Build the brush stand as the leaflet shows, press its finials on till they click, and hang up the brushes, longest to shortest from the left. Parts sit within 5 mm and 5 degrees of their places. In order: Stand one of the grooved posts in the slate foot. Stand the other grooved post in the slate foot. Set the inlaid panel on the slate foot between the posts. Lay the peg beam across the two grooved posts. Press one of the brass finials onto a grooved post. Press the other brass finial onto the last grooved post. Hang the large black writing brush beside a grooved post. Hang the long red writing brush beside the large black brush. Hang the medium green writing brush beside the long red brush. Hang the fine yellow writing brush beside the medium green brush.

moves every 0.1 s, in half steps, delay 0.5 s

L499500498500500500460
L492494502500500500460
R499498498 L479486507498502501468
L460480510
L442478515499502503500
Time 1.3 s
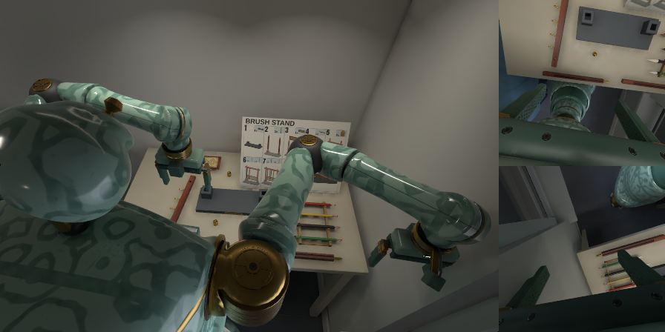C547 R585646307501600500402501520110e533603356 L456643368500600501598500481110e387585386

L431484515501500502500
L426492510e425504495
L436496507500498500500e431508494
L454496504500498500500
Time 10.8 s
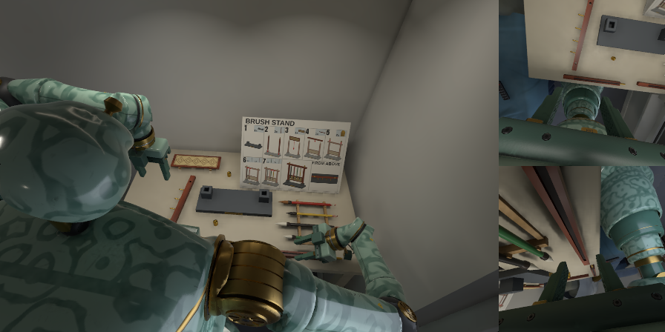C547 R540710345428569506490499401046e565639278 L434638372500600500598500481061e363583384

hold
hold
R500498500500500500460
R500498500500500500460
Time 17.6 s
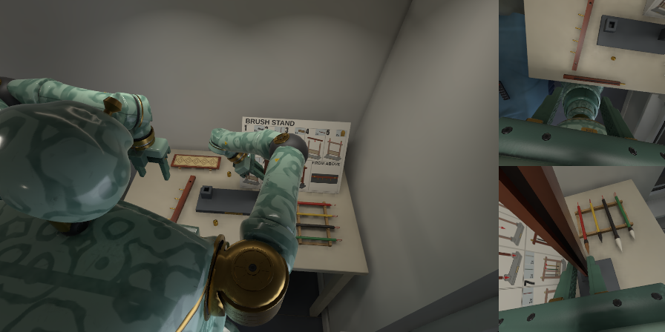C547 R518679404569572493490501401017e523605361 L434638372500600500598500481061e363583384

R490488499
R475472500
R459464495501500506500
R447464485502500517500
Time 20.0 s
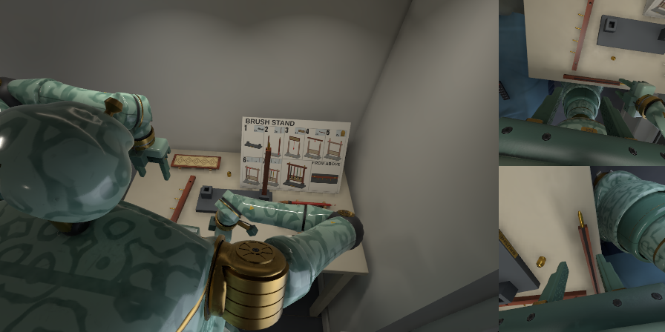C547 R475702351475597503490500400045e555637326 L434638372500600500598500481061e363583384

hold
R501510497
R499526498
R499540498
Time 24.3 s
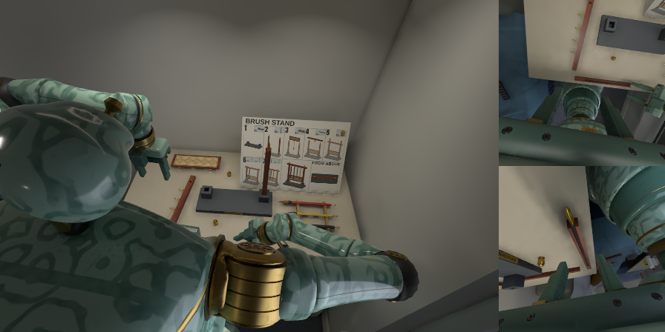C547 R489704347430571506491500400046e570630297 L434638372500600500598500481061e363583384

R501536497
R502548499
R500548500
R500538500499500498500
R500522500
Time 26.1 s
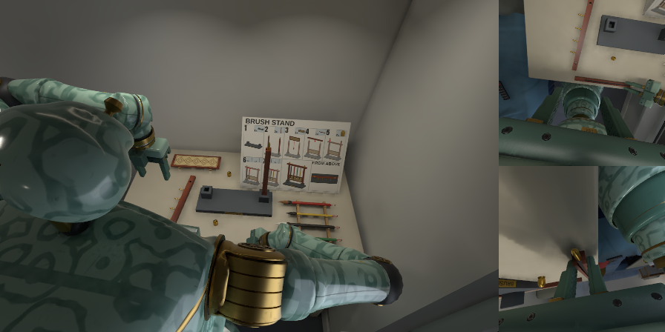C547 R489718347428569506491499400017e566638298 L434638372500600500598500481061e363583384

R499446512510494501500
R499438523520488503500
R497442533528484501500
R498450538532484501500
R497454540534482500500
R498450542535482497500
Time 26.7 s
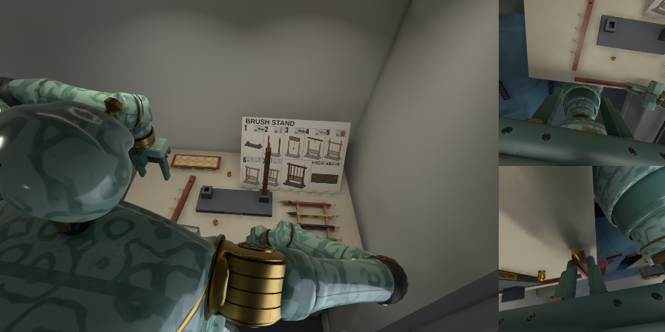C547 R490712347428569507491500400017e567635297 L434638372500600500598500481061e363583384

R497448540535482497500
R498442539535482497500
R499442537532482496500
R500438538532482496500
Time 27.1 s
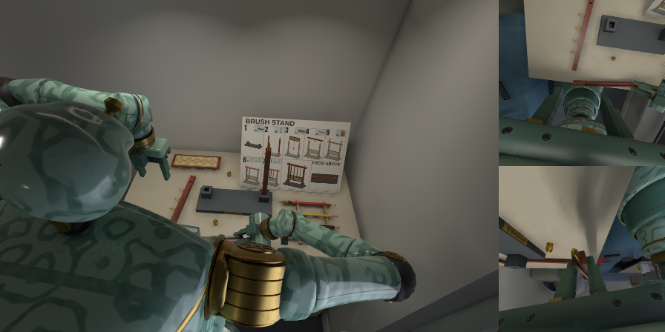C547 R489701355427567512503521402017e569631297 L434638372500600500598500481061e363583384

R499434537532480496500e505478513
R498432535533480494500
R499430532533480494500
R499426532533480494500
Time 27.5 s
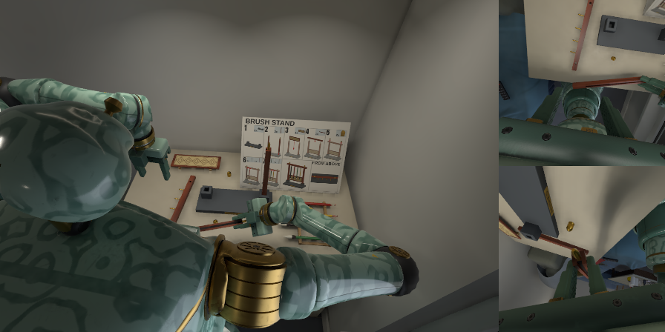C547 R489689364427565519517545413017e570628299 L434638372500600500598500481061e363583384

R499426532530480493500
R498426530530480493500
R497424529532480492500
R495422525531478490500
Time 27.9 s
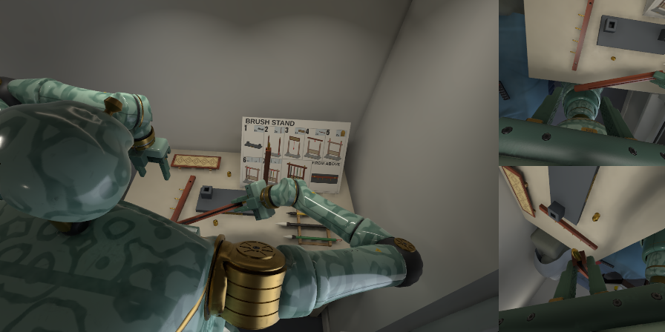C547 R489675371426564524532563430017e571624302 L434638372500600500598500481061e363583384

R494422526529478491500
R493424524529478491500
R492424523529478491500
R492426523528478489500
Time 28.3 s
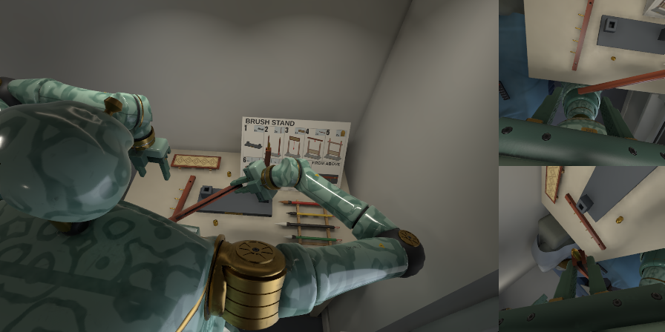C547 R489659379426562527546575452017e572620305 L434638372500600500598500481061e363583384

R489428522528478489500
R488428520528476489500
R485430519528476489500
R484430520528476489500
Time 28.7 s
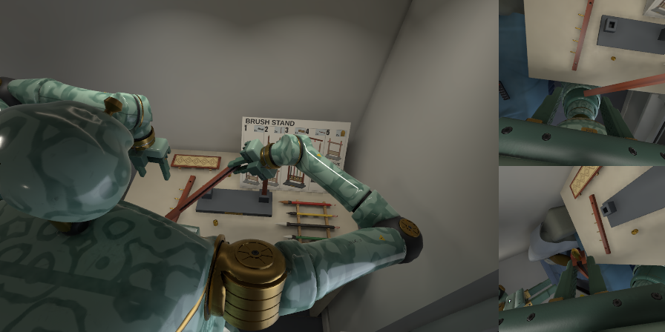C547 R488643384427562528558578479017e571616310 L434638372500600500598500481061e363583384

R483434518526476488500
R482436517526474488500
R480440518526474488500
R480442518527474490500
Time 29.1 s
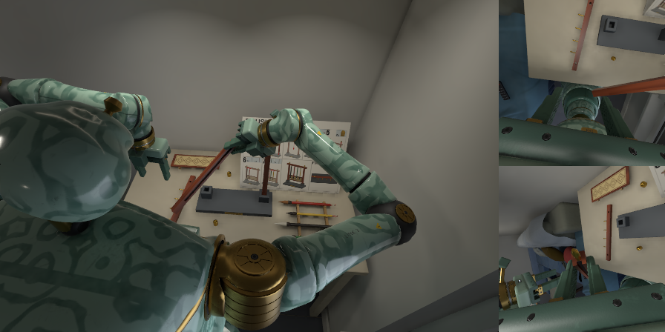C547 R486627389427563528566574507017e569612317 L434638372500600500598500481061e363583384

R477446517527474490500
R477450517524474489500
R475452518524472489500
R475454518524472489500
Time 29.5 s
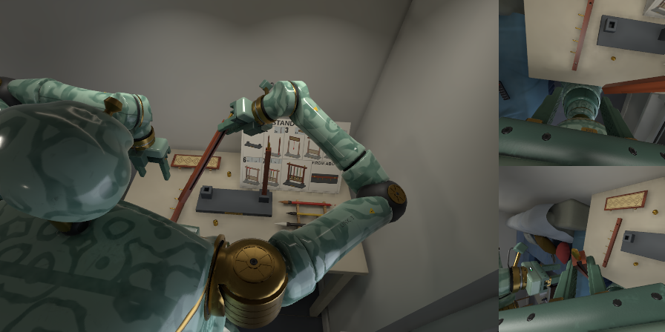C547 R482613393428564527569564534017e565606326 L434638372500600500598500481061e363583384

R475458518524472489500
R474460519522472490500
R474462519522470490500
R474466519522470490500
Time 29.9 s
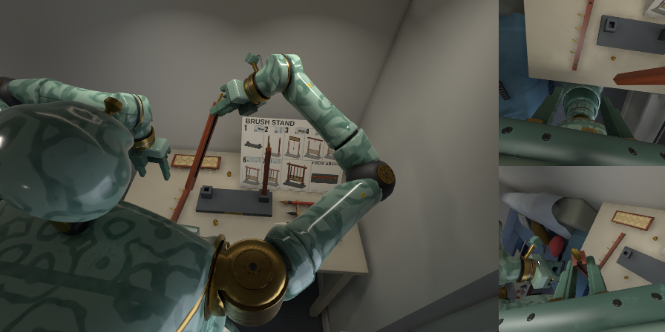C547 R478602397428565524565549558017e560599334 L434638372500600500598500481061e363583384

R474466519522470490500
R472466520522470490500
R472468520520470491500
R473468517520470491500
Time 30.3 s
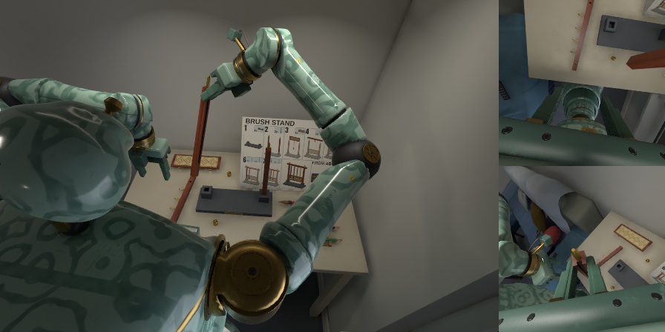C547 R472593402429568520553533578017e553592342 L434638372500600500598500481061e363583384

R474468512519472492500
R477468508515474494500
R482470505512480496500
R487474505508486498500
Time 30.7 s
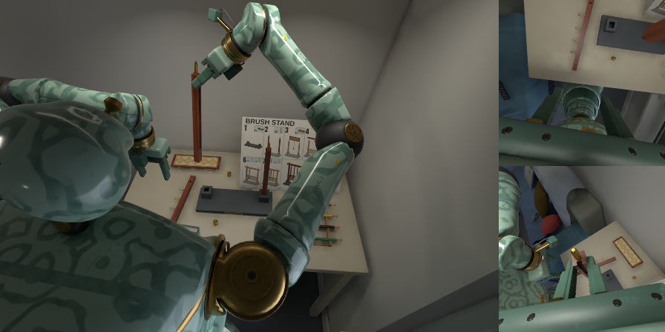C547 R466586406430570514534516593017e544585348 L434638372500600500598500481061e363583384

R494484501
R497494499502498499500
hold
hold
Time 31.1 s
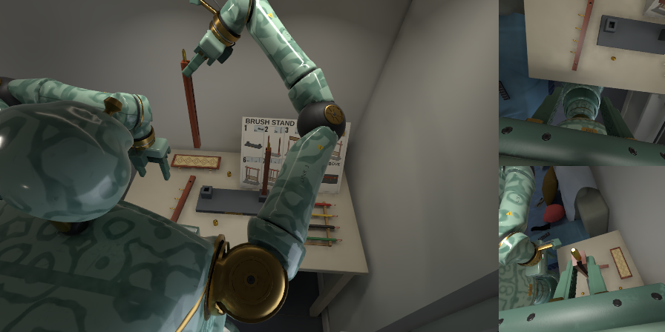C547 R461580409432573508515503599017e534577352 L434638372500600500598500481061e363583384

hold
R500506500e502502499 L500506500e500494500
R501518502e505514502 L500518500e502490495
R503530501e507530505 L500530500e502498499
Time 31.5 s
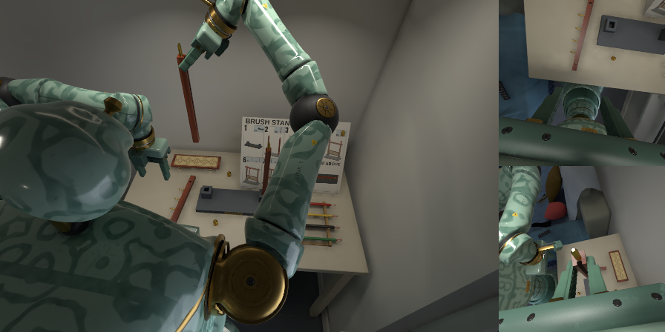C547 R460577409433573507510500599017e530574353 L434638372500600500598500481061e363583384

R501538502e509540509 L500538500e504510503
R500548500e511550512 L500548500e506522506
R500554500498500501500e516554512 L500554500e504524507
R500554500e515552510 L500552500e505526509
R500542500e510544510 L500540500e506526508
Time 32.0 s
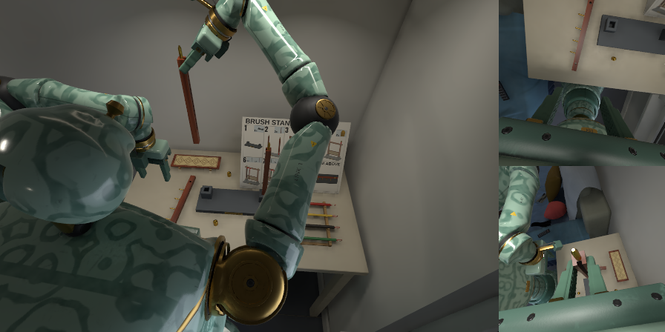C547 R460579410433574507510500599017e530575353 L434640372500600500598500481061e363582384

R499538498e510544510 L499538498e505528509
R499538498e510542510 L499538498498500501500e505526509
R502538499e510544510 L500540500e505526509
R501542497e511548512 L499544498e503530510
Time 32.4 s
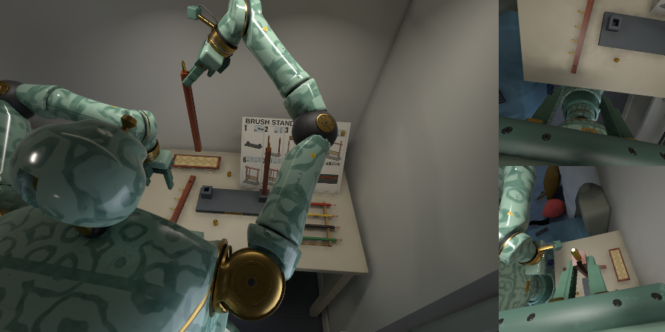C547 R460590410432573507510500599017e533586355 L434651373500600500598500481061e364586385

R499544498e512550514 L499544498e504532512
R499544498e512548514 L500544500e506532511
R499544498e512548514 L500544500e506530511
R501540497e510548515 L499542498e506528511
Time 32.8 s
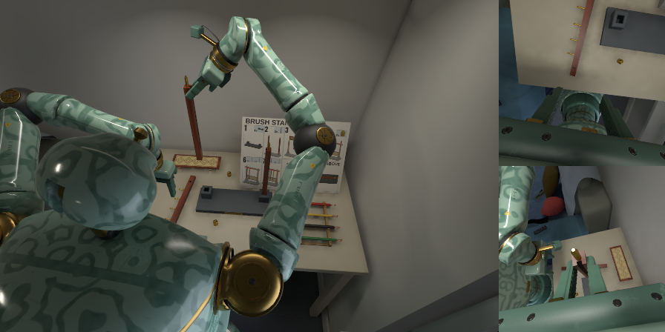C547 R460599411432573507510500599017e536595358 L434660373500600500598500481061e365592387

R501538497e510546515 L498540496e506528511
R500536496e509542513 L499538498e506524508
R500538496e510544515 L501538497e506522508
R500532496e508542514 L499532498502500499500e505520504
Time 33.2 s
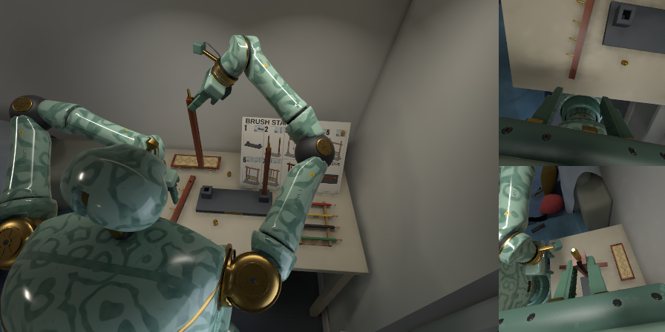C547 R460609411432573507510500599017e538606360 L434670373500600500598500481061e366598389

R500520496502500499500e504530512 L499522498e504510500
R498504492 L498508496e502496495
hold
hold
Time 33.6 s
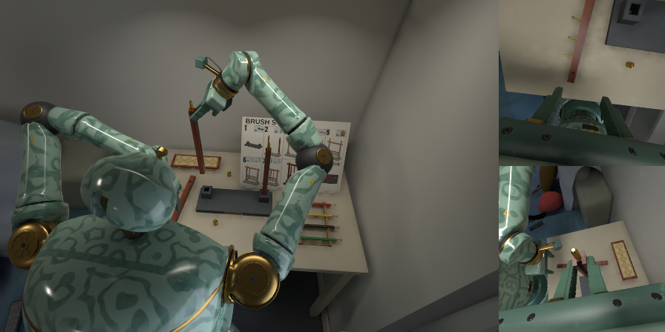C547 R460618410432573507510500599017e541616363 L434679373500600500598500481061e368604391

hold
hold
R500514500 L503498514501508497534
R498530501 L505494531500516496500
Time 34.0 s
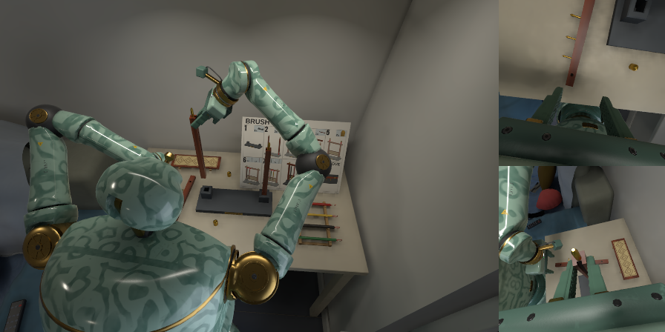C547 R460623410433574507510500599017e542622366 L434684373500600501598500481061e369606391

R499552503 L508494553500526491500
R499566503 L510498569501532488500
R498556501 L511502580501536488500
R499538498 L511504583502536487500
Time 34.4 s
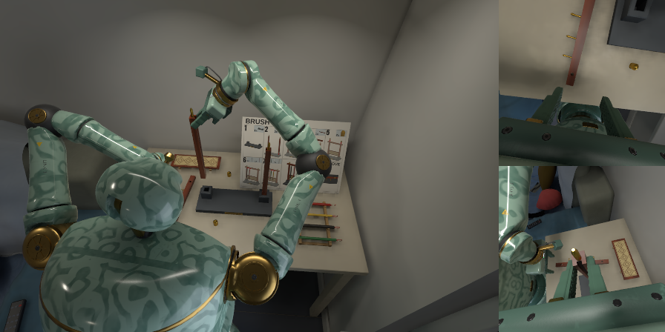C547 R460623409433574507510500599017e542622365 L434684372500600500598500481061e369606391

R499518498 L509504584503536485500
L510506586506536486500
L511510587506536486500
L511512585506536486500
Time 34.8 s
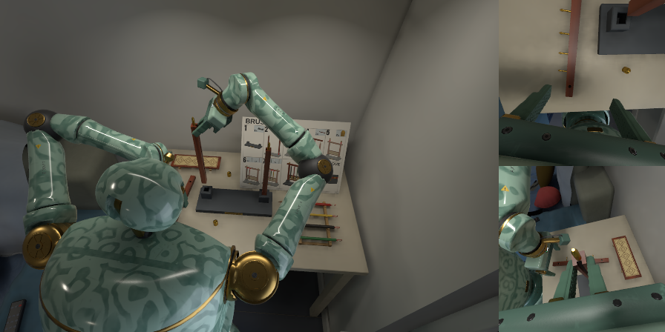C547 R460633410433573507510499599017e545629366 L436683383506600500593494464095e363613394

L511514585509536486500
L509514584509534486500
L509516584510534485500
L511518583510534485500
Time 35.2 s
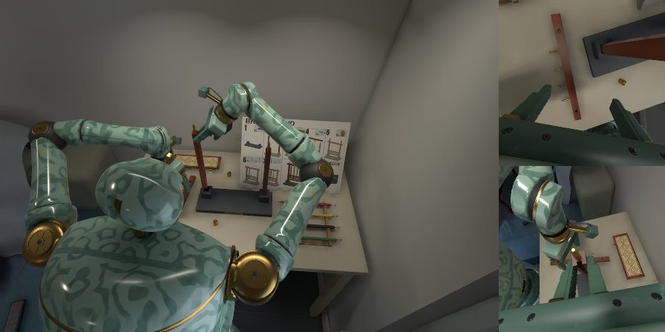C547 R460638410433574507510500599017e546632366 L438684402516599498578486439095e358625397

L512520582512534484500
L511522580512534484500
L509524577514534483500
L510526574515534485500
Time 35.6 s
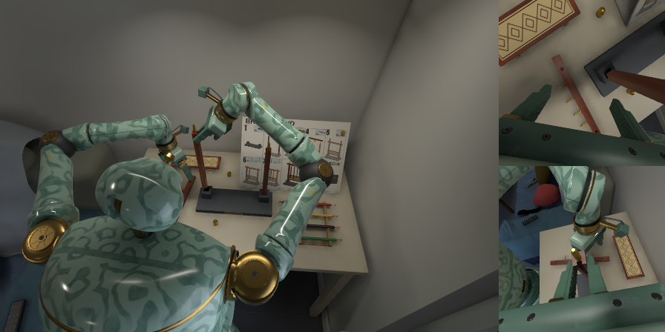C547 R460638410433574507510500599017e546632366 L440687420525597497558483420095e358636400

L509528568517532484500
L509532563517532484500
L509536550515528485500
L508536536516524487500
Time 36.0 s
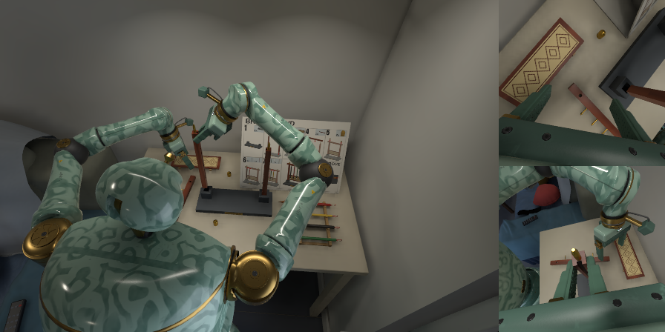C547 R460638410433574507510500599017e546632366 L442691438534594496533484407095e362645402

L505530522513518491500
L504522512510514493500
L504512503
L502504499504502498500
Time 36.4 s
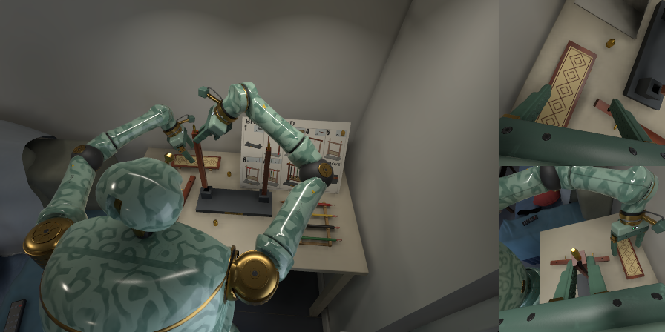C547 R460638410433574507510500599017e546632366 L443698453543590495507491401095e370654403

L502498499
hold
hold
hold
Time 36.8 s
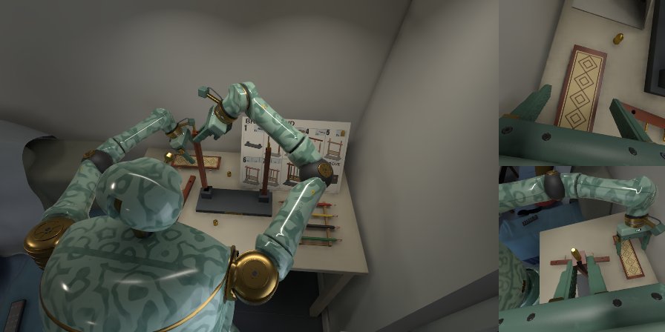C547 R460638410433574507510500599017e546632366 L444705459549587495491500400095e374660403

L501496497
hold
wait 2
E500492
E500469
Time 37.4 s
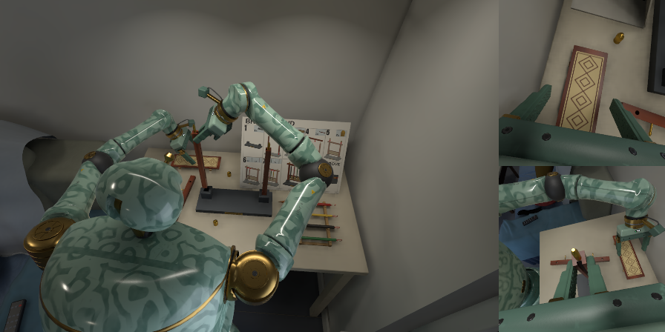C547 R460638410433574507510500599017e546632366 L444705459550587496490501400095e374661403

E500436
E500403
E500381
E500374
E500384
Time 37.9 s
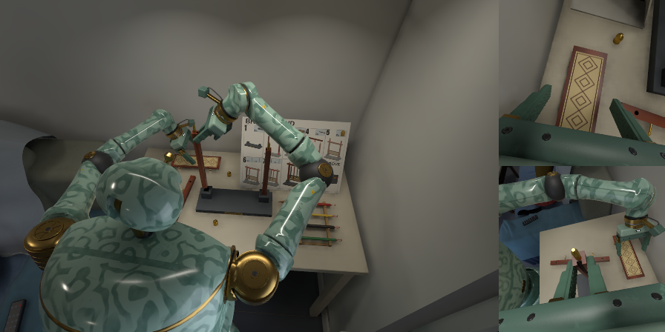C547 R460638410433574507510500599017e546632366 L444705459550587496490501400095e374660403

E500410
E500446
hold
hold
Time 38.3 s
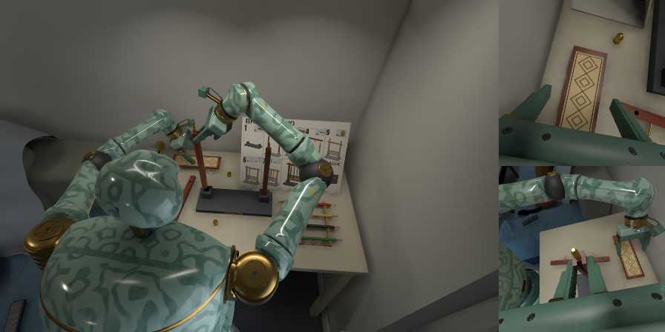C547 R460638410433574507510500599017e546632366 L444705459550587496490501400095e374660403

hold
hold
hold
hold
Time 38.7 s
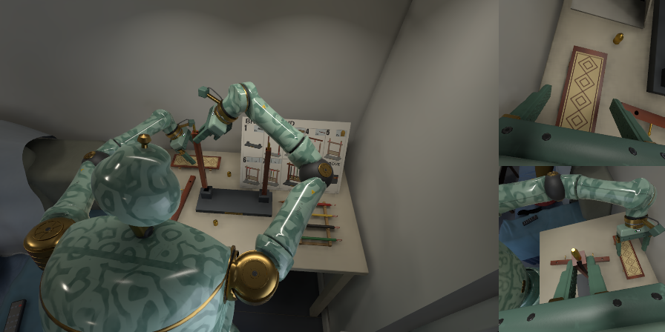C547 R460638410433574507510500599017e546632366 L444705459550587496490501400095e374660403

R505506504498502501500
R509514509496502500500
R506514508
R501510502
R499508498
R501510497
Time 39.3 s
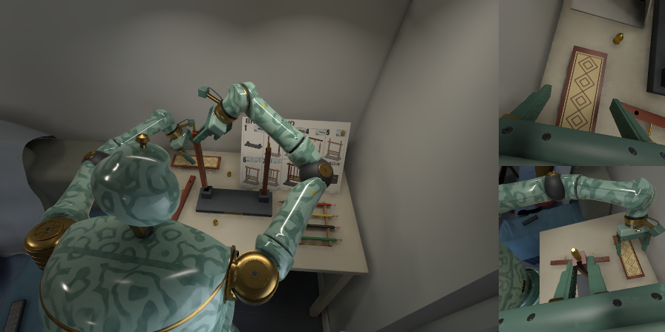C547 R460638410433574507510500599017e546632366 L444705459550587496490501400095e374660403

R502514499
R500516500
R500520500
R500524500
